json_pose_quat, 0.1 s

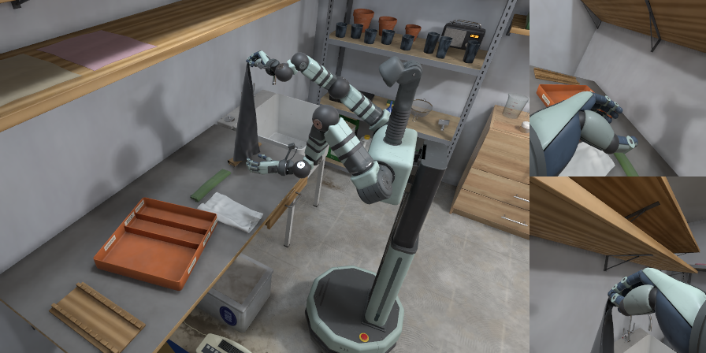R 695 -100 1441, 86 -7 -50, 27 -78 57, 0, tips 14 44 100, 18 49 106, 4 42 104, -10 41 103. L 554 161 1160, 86 -49 -12, -49 -87 1, 44, tips 12 -11 105, 18 -68 105, 4 -68 106, -11 -68 102. Base. Camera 78 1286 2039, 28 -73 -62, -93 -38 3
{"right": {"position": [0.695, -0.100, 1.441], "rotation": [0.194, 0.821, 0.273, 0.461], "gripper": 0.000, "thumb": [0.014, 0.044, 0.100], "index": [0.018, 0.049, 0.106], "middle": [0.004, 0.042, 0.104], "ring": [-0.010, 0.041, 0.103]}, "left": {"position": [0.554, 0.161, 1.160], "rotation": [0.171, 0.725, -0.190, 0.640], "gripper": 0.044, "thumb": [0.012, -0.011, 0.105], "index": [0.018, -0.068, 0.105], "middle": [0.004, -0.068, 0.106], "ring": [-0.011, -0.068, 0.102]}, "base": [0.000, 0.000, 0.000]}

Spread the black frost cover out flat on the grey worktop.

{"right": {"position": [0.688, -0.094, 1.440], "rotation": [0.173, 0.834, 0.220, 0.475], "thumb": [0.017, 0.066, 0.085], "index": [0.017, 0.027, 0.095], "middle": [0.004, 0.036, 0.100]}, "left": {"rotation": [0.172, 0.725, -0.189, 0.639]}}
